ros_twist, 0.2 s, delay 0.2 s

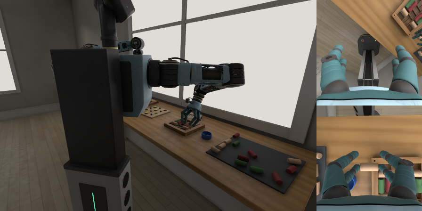R 355 -312 896, -40 31 -86, 63 78 -1, 45, tips 19 -31 131, 19 31 131, -19 31 131, -19 -31 131. L 370 -8 1122, 0 0 -100, 0 -100 0, 112, tips 19 66 131, 19 -66 131, -19 -66 131, -19 66 131. Base. Camera -580 -334 1283, 93 20 -29, 21 -98 0

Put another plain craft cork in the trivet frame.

right_twist: {linear: {x: 0.034, y: 0.026, z: -0.053}, angular: {x: 0.00, y: 0.00, z: 0.00}}
right_gripper: {position: 0.045}
right_thumb: {thumb_x: 0.000, thumb_y: 0.000, thumb_z: 0.000}
right_index: {index_x: 0.000, index_y: 0.000, index_z: 0.000}
right_middle: {middle_x: 0.000, middle_y: 0.000, middle_z: 0.000}
right_ring: {ring_x: 0.000, ring_y: 0.000, ring_z: 0.000}
left_twist: {linear: {x: 0.000, y: 0.000, z: 0.000}, angular: {x: 0.00, y: 0.00, z: 0.00}}
left_gripper: {position: 0.112}
left_thumb: {thumb_x: 0.000, thumb_y: 0.000, thumb_z: 0.000}
left_index: {index_x: 0.000, index_y: 0.000, index_z: 0.000}
left_middle: {middle_x: 0.000, middle_y: 0.000, middle_z: 0.000}
left_ring: {ring_x: 0.000, ring_y: 0.000, ring_z: 0.000}
cmd_vel: {linear: {x: 0.000, y: 0.000}, angular: {z: 0.00}}
